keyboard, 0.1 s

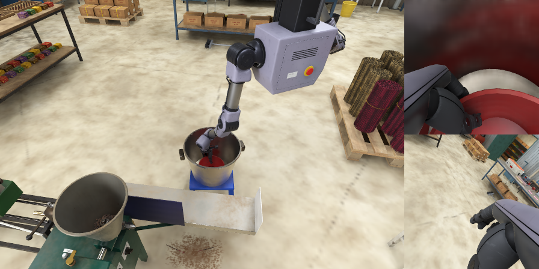R 516 545 1507, 0 100 0, -37 0 93, 96, tips 15 -12 123, 26 105 124, 5 106 125, -16 106 122, -40 102 103. L 50 1276 1079, 17 91 -37, -8 -36 -93, 0, tips 15 -37 124, 21 -49 125, 5 -50 125, -11 -44 119, -28 -48 109. Base. Camera 1698, -1 69 73, 100 1 0

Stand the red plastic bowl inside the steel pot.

L> f1
